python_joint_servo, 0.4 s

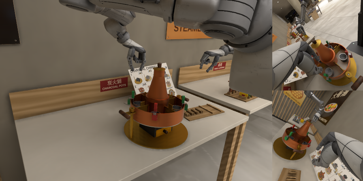R joints 33 89 -63 98 -10 41 72, 541 -363 321, 17 38 -91, 38 83 42, 22, tips 14 24 134, 17 77 136, 7 47 80, -11 44 71. L joints 86 56 -84 99 128 -56 -58, 601 107 359, -1 -1 -100, 27 96 -1, 15, tips 15 -29 134, 16 -72 136, 7 -47 80, -11 -44 71. Torso joints 860. Base. Camera -165 647 577, 77 -54 -34, -57 -82 3
right.servo_j([0.569, 1.552, -1.105, 1.710, -0.182, 0.715, 1.262])
right.gripper.move(0.022)
right.move_thumb(0.014, 0.024, 0.134)
right.move_index(0.017, 0.077, 0.136)
right.move_middle(0.007, 0.047, 0.080)
right.move_ring(-0.011, 0.044, 0.071)
left.servo_j([1.508, 0.972, -1.463, 1.733, 2.240, -0.974, -1.012])
left.gripper.move(0.015)
left.move_thumb(0.015, -0.029, 0.134)
left.move_index(0.016, -0.072, 0.136)
left.move_middle(0.007, -0.047, 0.080)
left.move_ring(-0.011, -0.044, 0.071)
torso.move(0.860)
base.move(0.000, 0.000, 0.000)

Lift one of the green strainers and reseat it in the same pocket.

right.gripper.move(0.021)
right.move_index(0.016, 0.077, 0.136)
left.servo_j([1.461, 0.822, -1.387, 1.481, 2.266, -1.213, -1.293])
